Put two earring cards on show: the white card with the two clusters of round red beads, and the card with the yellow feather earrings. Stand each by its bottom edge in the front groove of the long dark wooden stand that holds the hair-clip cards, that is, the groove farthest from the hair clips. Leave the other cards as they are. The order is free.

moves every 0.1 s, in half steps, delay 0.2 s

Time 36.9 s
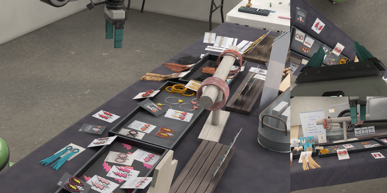C525 R476647677500600500464500593094e491601757

hold
R504506501500504498500
R512514502500510498500
R523526504499518496500
R534536507501526494500
R540546510501532492500
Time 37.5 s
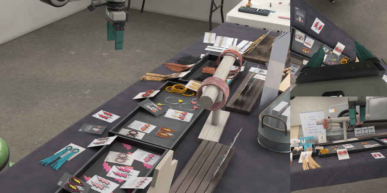C525 R478649678501600500469501595094e491602758

R544550509500534490500
R544554509498534490500
R546556509499534492500
R546558511501534492500e479526522
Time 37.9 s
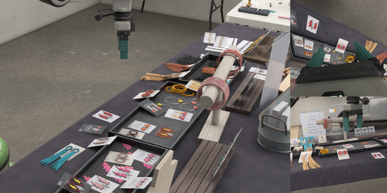C525 R487659680507600499492502600094e488610761

R548562510500534490500
R548564510500534490500
R548566508500534490500
R544564507499532492500
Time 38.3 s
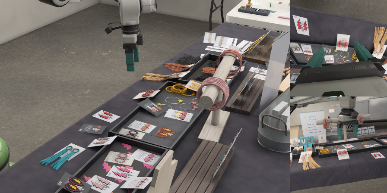C525 R497672682513599496517502599094e484617766

R540558508499528494500
R532546507499522494500e489512506
R521532505499516494500
R512518502
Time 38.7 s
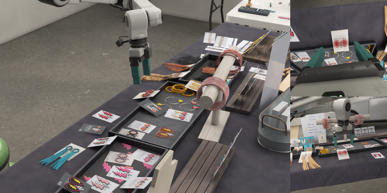C525 R506685683516598493538501592094e480623768

R506506501500502498500
R500500500
hold
hold
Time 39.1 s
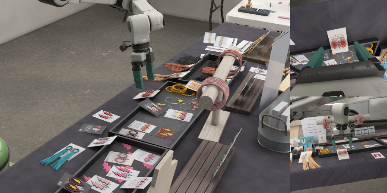C525 R509689684518598491543500590094e479624769

R500502500500500500490
R504518497
R506534497502500502500
R507546495
R509546494
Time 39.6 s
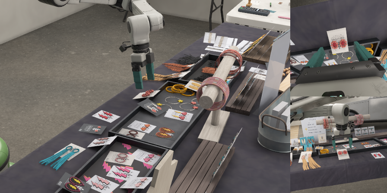C525 R509691684518598492543500590094e479627768

R508542497
R506530499
R502518500
hold
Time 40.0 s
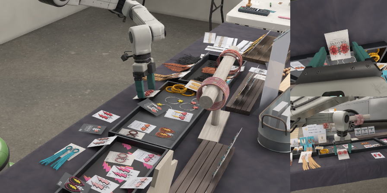C525 R510700683517598492543499590084e479631766

hold
R500498500500500500484
hold
hold
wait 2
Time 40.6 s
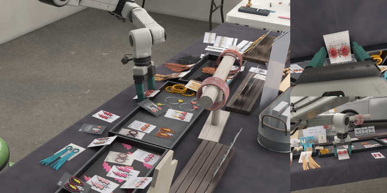C525 R511702683517598492543499590084e479632766

hold
hold
hold
R501478496e508484499
R503456491e515472495
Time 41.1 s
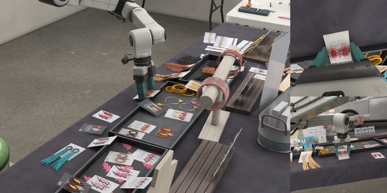C525 R511702683517598492543499590070e479632766

R505436479500500498500e523466490
R506428464499500496500e531470479
R511436441497500492500e544474458
R513454419494500491500e553486441
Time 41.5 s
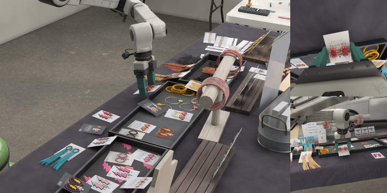C525 R511694681518598492543499590070e482628765

R516472402494500489500e558498421
R517484394494498487500e557506414
R518492392493498485500e551508406
R518492392493500483500e545504407
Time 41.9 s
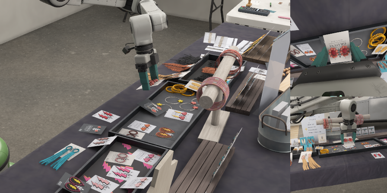C525 R515683662525596489543499590070e495625748

R519490393491500483500e537504407
R517490394491500485500e531506406
R516492392491500485500e527502404
R518492392493500483500e522500403
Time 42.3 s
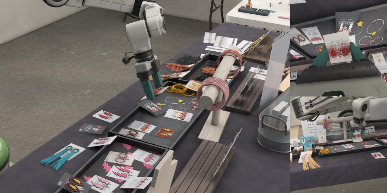C525 R519682639536592484542499591070e504626728

R518490392493500483500e516500402
R516490392491500483500e510498403
R518490392491500483500e505498406
R521490393491500483500e498500405
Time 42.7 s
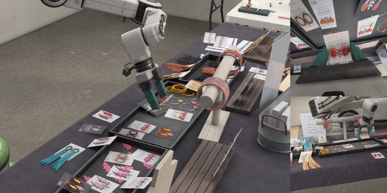C525 R522680619545587481542499591070e507626712

R521492395493500483500e494496406
R525494394493500485500e489498407
R531494395491500485500e483500410
R536498397491500485500e479498412
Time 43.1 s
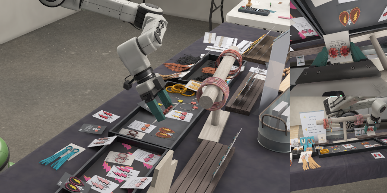C525 R526678596555580476541499591070e507625691

R540502400493500485500e473502413
R546502401493500485500e469498412
R553506406494500487500
R556508410494500489500
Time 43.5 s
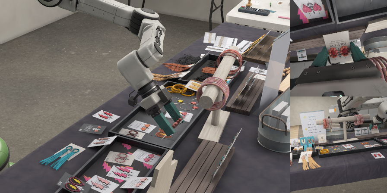C525 R533678573563573473541499591070e503625672

R554510420494500491500
R550510433496500490500
R539508455497500492500
R528504471
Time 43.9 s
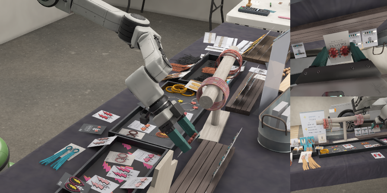C525 R544680554569566470540500592070e493625653

R518502485
hold
R502498502500500498500
hold
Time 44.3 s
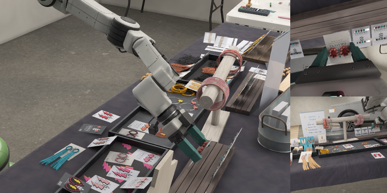C525 R550681546571564469540499592070e486625642

hold
hold
hold
R500512500
R500524500
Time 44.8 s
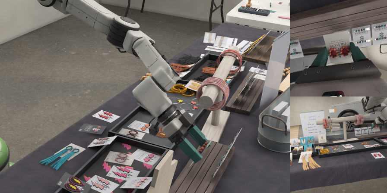C525 R550681546571563469540499592070e486625643

R500530500498500498500
R500528500
R498528500
R498522498
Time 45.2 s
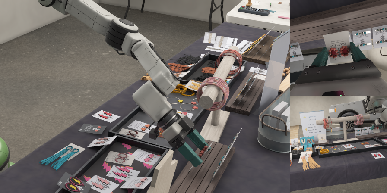C525 R550685546571563469540500592070e485627642

R498514500
R498508500
R496506503
Re502496500
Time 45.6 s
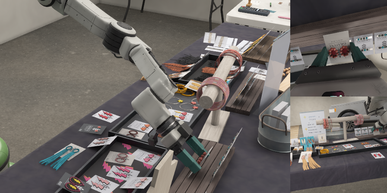C525 R550690546572562469540500592070e483629641

R494504503500500500497
R494502503
R494504503
R494504503
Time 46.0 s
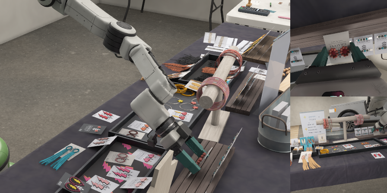C525 R549691547572562468540500592070e484629641

R491504506
R487504506
R487504506
R488502504
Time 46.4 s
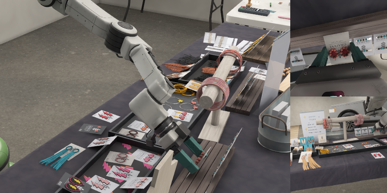C525 R548691547572562468540500592070e484629642

R490504504
R490506504
R494506503
R496508501
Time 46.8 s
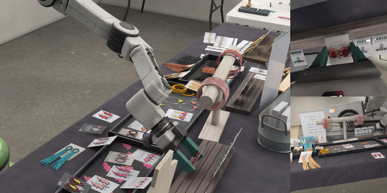C525 R546692548572562468540500592070e486630644

R496504501
hold
hold
hold
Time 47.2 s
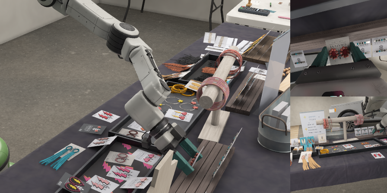C525 R546693549572562469540500592070e486631645

R498500500500500500512
hold
hold
hold
hold
